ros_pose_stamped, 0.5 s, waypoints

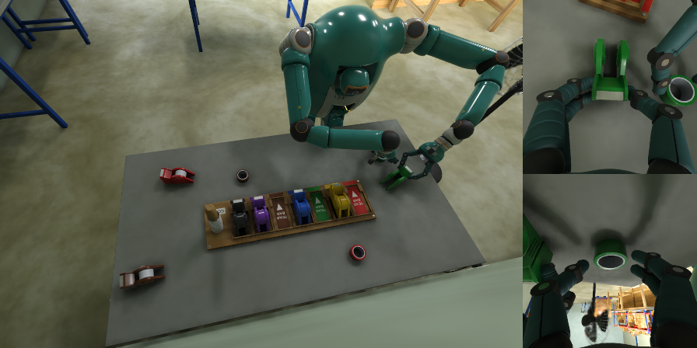R 389 108 35, -27 46 -85, -86 -51 0, 60, tips 0 -39 146, 12 38 147, -12 38 147. L 489 167 39, 23 -64 -73, -94 -34 1, 38, tips 0 28 145, 12 -28 146, -12 -28 146. Base. Camera 872 -544 879, -49 12 -87, 18 98 3
right_pose: {position: {x: 0.3892, y: 0.1080, z: 0.0348}, orientation: {x: -0.834, y: 0.476, z: 0.242, w: 0.137}}
right_gripper: {position: 0.0600}
right_thumb: {thumb_x: 0.0000, thumb_y: -0.0390, thumb_z: 0.1458}
right_index: {index_x: 0.0115, index_y: 0.0381, index_z: 0.1467}
right_middle: {middle_x: -0.0115, middle_y: 0.0382, middle_z: 0.1468}
left_pose: {position: {x: 0.4887, y: 0.1671, z: 0.0389}, orientation: {x: 0.763, y: -0.533, z: 0.297, w: 0.211}}
left_gripper: {position: 0.0383}
left_thumb: {thumb_x: 0.0000, thumb_y: 0.0278, thumb_z: 0.1449}
left_index: {index_x: 0.0115, index_y: -0.0276, index_z: 0.1462}
left_middle: {middle_x: -0.0115, middle_y: -0.0277, middle_z: 0.1460}
base: {forward: 0.0000, left: 0.0000, turn_left: 0.000}

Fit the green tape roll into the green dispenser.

right_pose: {position: {x: 0.3888, y: 0.1089, z: 0.0228}, orientation: {x: -0.834, y: 0.476, z: 0.242, w: 0.138}}
right_gripper: {position: 0.0296}
right_thumb: {thumb_x: 0.0000, thumb_y: -0.0085, thumb_z: 0.1377}
right_index: {index_x: 0.0115, index_y: 0.0135, index_z: 0.1417}
right_middle: {middle_x: -0.0115, middle_y: 0.0133, middle_z: 0.1419}
left_pose: {position: {x: 0.4884, y: 0.1669, z: 0.0380}, orientation: {x: 0.763, y: -0.533, z: 0.297, w: 0.212}}
left_gripper: {position: 0.0237}
left_thumb: {thumb_x: 0.0000, thumb_y: 0.0039, thumb_z: 0.1361}
left_index: {index_x: 0.0115, index_y: -0.0080, index_z: 0.1405}
left_middle: {middle_x: -0.0115, middle_y: -0.0081, middle_z: 0.1402}
base: {forward: 0.0002, left: 0.0003, turn_left: 0.000}
